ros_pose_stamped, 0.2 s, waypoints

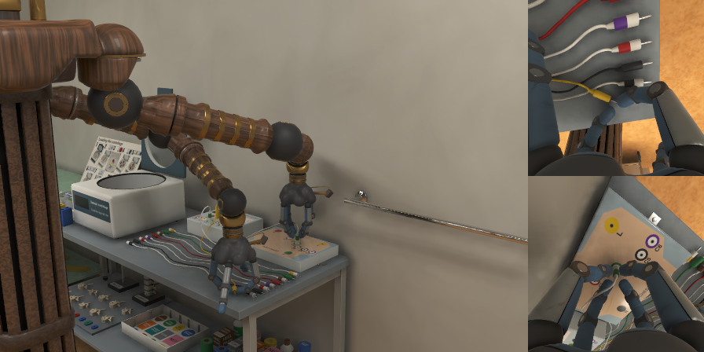R 806 -203 85, -1 0 -100, -98 22 0, 24, tips 0 -22 179, 22 0 179, 0 22 179, -21 0 179. L 426 -276 10, 0 0 -100, 53 -85 0, 12, tips 0 16 163, 145 0 159, 0 -16 163, -146 0 157. Base. Camera -650 -1413 755, 71 66 -24, 68 -73 -1
right_pose: {position: {x: 0.8057, y: -0.2028, z: 0.0845}, orientation: {x: 0.624, y: -0.781, z: -0.001, w: 0.002}}
right_gripper: {position: 0.0235}
right_thumb: {thumb_x: 0.0000, thumb_y: -0.0215, thumb_z: 0.1793}
right_index: {index_x: 0.0217, index_y: -0.0003, index_z: 0.1789}
right_middle: {middle_x: -0.0003, middle_y: 0.0216, middle_z: 0.1794}
right_ring: {ring_x: -0.0215, ring_y: 0.0003, ring_z: 0.1787}
left_pose: {position: {x: 0.4260, y: -0.2756, z: 0.0104}, orientation: {x: -0.961, y: -0.278, z: -0.001, w: 0.000}}
left_gripper: {position: 0.0121}
left_thumb: {thumb_x: 0.0000, thumb_y: 0.0161, thumb_z: 0.1631}
left_index: {index_x: 0.1449, index_y: 0.0000, index_z: 0.1587}
left_middle: {middle_x: 0.0001, middle_y: -0.0156, middle_z: 0.1630}
left_ring: {ring_x: -0.1462, ring_y: 0.0000, ring_z: 0.1574}
base: {forward: 0.0000, left: 0.0000, turn_left: 0.000}

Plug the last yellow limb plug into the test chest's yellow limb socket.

right_pose: {position: {x: 0.8053, y: -0.2025, z: 0.1252}, orientation: {x: 0.625, y: -0.781, z: -0.002, w: 0.003}}
right_gripper: {position: 0.0222}
right_thumb: {thumb_x: 0.0000, thumb_y: -0.0208, thumb_z: 0.1792}
right_index: {index_x: 0.0214, index_y: 0.0002, index_z: 0.1789}
right_middle: {middle_x: 0.0000, middle_y: 0.0211, middle_z: 0.1797}
right_ring: {ring_x: -0.0216, ring_y: 0.0003, ring_z: 0.1786}
left_pose: {position: {x: 0.4261, y: -0.2751, z: 0.0057}, orientation: {x: -0.960, y: -0.279, z: -0.001, w: 0.000}}
left_gripper: {position: 0.0117}
left_thumb: {thumb_x: 0.0000, thumb_y: 0.0162, thumb_z: 0.1627}
left_index: {index_x: 0.1466, index_y: 0.0000, index_z: 0.1571}
left_middle: {middle_x: 0.0000, middle_y: -0.0163, middle_z: 0.1629}
left_ring: {ring_x: -0.1461, ring_y: 0.0000, ring_z: 0.1575}
base: {forward: -0.0001, left: -0.0001, turn_left: 0.000}
